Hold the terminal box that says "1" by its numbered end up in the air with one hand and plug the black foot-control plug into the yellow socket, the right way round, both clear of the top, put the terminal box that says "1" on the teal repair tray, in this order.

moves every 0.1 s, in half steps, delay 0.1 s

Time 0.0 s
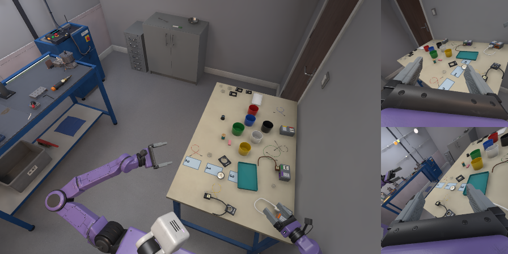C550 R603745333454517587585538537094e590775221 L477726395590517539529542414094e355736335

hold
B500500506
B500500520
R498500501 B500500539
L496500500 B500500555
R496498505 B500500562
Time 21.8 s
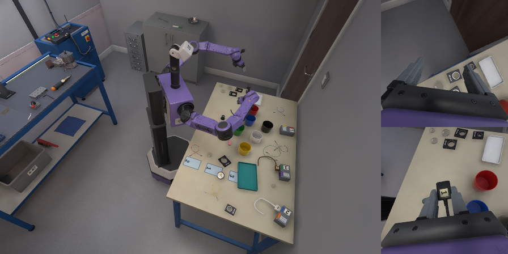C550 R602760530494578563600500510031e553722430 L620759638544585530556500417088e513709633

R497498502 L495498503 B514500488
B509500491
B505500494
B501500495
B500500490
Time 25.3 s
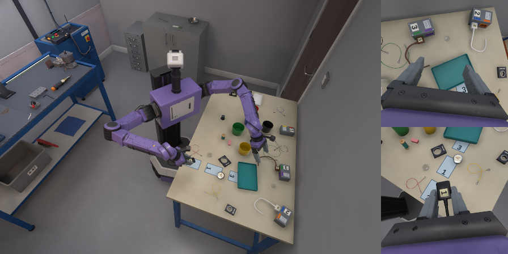C550 R505760403560578521533500405031e396722427 L614759410539585464433500426088e584709513

R504498502 L503498505
hold
hold
hold
hold
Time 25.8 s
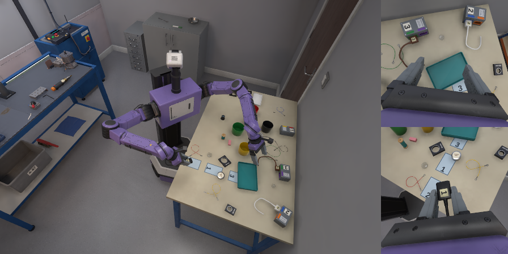C550 R502760402560578519530500405031e394722429 L611759407538585463431500428088e584709511

hold
hold
R505498501497496499500 L508500509500498500500 B500500500
R512494504496492500500 L518502517
R524490509490484499500 L536506537500494500500
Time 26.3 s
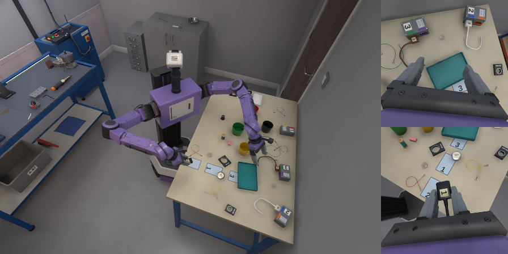C550 R502760402560578519531500405031e394722429 L611759407539585464431500427088e584709511

R535484512486478499500 L555508556500490500500
R548480518480470498500 L574510577500486500500
R558474519477464497500 L590512591500484500500
R563474520475460497500 L598514600500482500500
R566472521472458496500 L601516605500482500500
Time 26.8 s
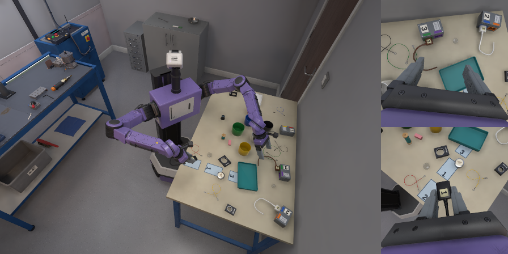C550 R510756405557580521547489412031e400718427 L623760420541585466437500422088e589708520

R566472521472458496500 L602516607501482502500
R566472521472458496500 L602516607501482502500
R566472524472458496500 L603514606501482502500
R566472521472458496500 L603516606502480499500
R566472521472458496500 L603516606502480499500
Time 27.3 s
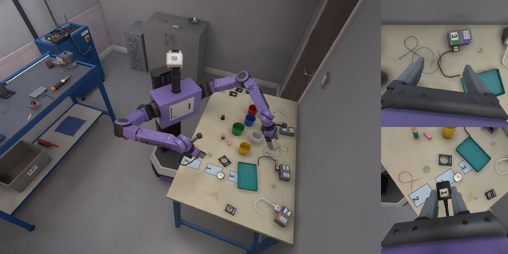C550 R523751409552582522569474433031e413713424 L643763440544585471447499415088e597710535

R566472521472458496500 L602516607502480499500
R566472521473458498500 L602514607500482500500
R566472521472458496500 L602516607500482500500
R566472521473458498500 L603514606500482500500
R565472519472458496500 L604516608502480499500
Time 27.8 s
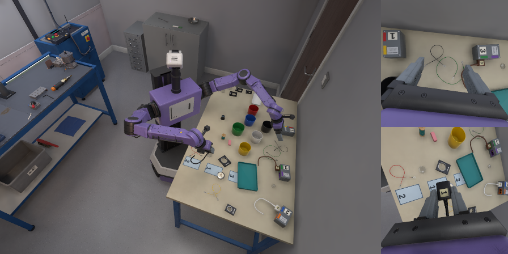C550 R536746412548585520584462461031e428709424 L663766460548585477457499409088e601715548

R565472519472456496500 L603514606502480499500
R565472519472458496500 L602514607500480500500
R568472520472458496500 L601514605500482500500
R568472520473458498500 L600520603500482500500
R568472520473458498500 L593532593502484499500
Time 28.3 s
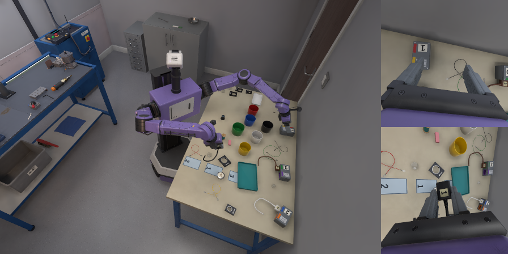C550 R548740416544588517590456494031e442706427 L683769481550585483469499405088e603720555

R565472519473458498500 L582546579502486499500
R559474516475462497500 L566560556502490499500
R553478515479466496500 L548566537500492500500
R541482510484474496500 L532560518
R527488507487482498500 L519548508
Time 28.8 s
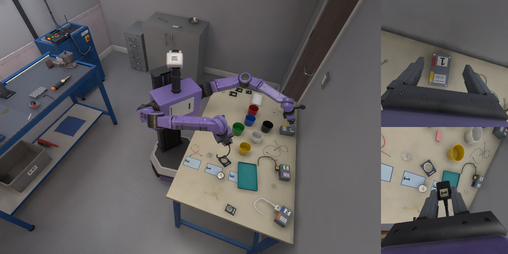C550 R560735419541590514587457525031e458705433 L698779493551585488477500403088e605726554

R516492504492490498500 L508530502
hold
hold
hold
hold
L502506499
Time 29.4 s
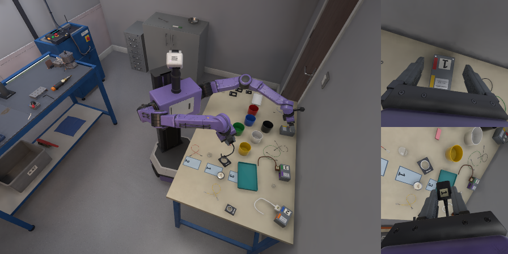C550 R563734420541590512584457532031e462705435 L699784494551585488478500403088e606729553

L503514498
L508526498
L510538497501500497500
L514544496
L514548496
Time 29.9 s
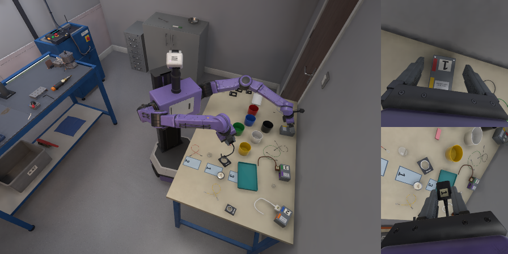C550 R563734420541590512584457532031e462705435 L701788494552585488478500403088e606730552

L516544495
L515538498
L512528497
L508520498
hold
